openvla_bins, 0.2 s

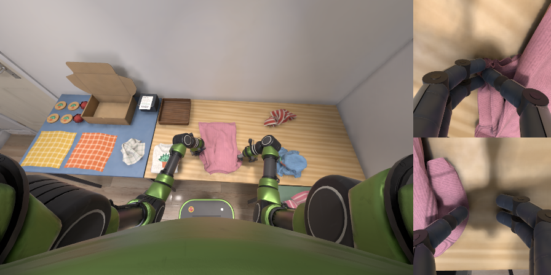R 245 135 969, -1 45 89, 100 0 1, 34, tips 0 -26 145, 12 25 146, -12 25 147. L -55 95 990, 0 45 89, 93 -34 17, 0, tips 0 9 145, 12 -4 147, -12 -3 146. Base. Head 0 63. Camera 943, 0 -45 -89

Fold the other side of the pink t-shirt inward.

129 129 128 128 128 128 66 128 128 128 128 128 128 128 128 128 128 128 128 128 128 128 0 128 128 129 128 128 128 128 128 128 128 128 128 128 128
